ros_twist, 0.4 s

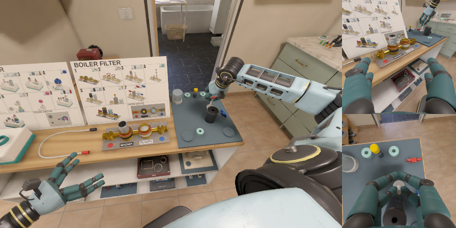R 485 -458 96, 38 -18 -91, -44 -90 0, 0, tips 19 -6 130, 19 7 130, -19 11 132, -19 -11 132. L 380 145 99, 50 -81 -31, -85 -52 0, 112, tips 19 66 131, 19 -66 131, -19 -66 131, -19 66 131. Base. Head -27 49. Camera 121 -37 546, 59 -30 -75, -45 -89 0

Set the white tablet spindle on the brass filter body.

right_twist: {linear: {x: 0.007, y: 0.075, z: 0.021}, angular: {x: 0.00, y: 0.02, z: 0.17}}
right_gripper: {position: 0.000}
right_thumb: {thumb_x: 0.000, thumb_y: 0.000, thumb_z: 0.000}
right_index: {index_x: 0.000, index_y: 0.000, index_z: 0.000}
right_middle: {middle_x: 0.000, middle_y: 0.000, middle_z: 0.000}
right_ring: {ring_x: 0.000, ring_y: 0.000, ring_z: 0.000}
left_twist: {linear: {x: 0.001, y: 0.000, z: 0.000}, angular: {x: 0.00, y: 0.00, z: 0.00}}
left_gripper: {position: 0.112}
left_thumb: {thumb_x: 0.000, thumb_y: 0.000, thumb_z: 0.000}
left_index: {index_x: 0.000, index_y: 0.000, index_z: 0.000}
left_middle: {middle_x: 0.000, middle_y: 0.000, middle_z: 0.000}
left_ring: {ring_x: 0.000, ring_y: 0.000, ring_z: 0.000}
cmd_vel: {linear: {x: 0.000, y: 0.000}, angular: {z: 0.000}}
head: {pan: 0.00, tilt: 0.00}
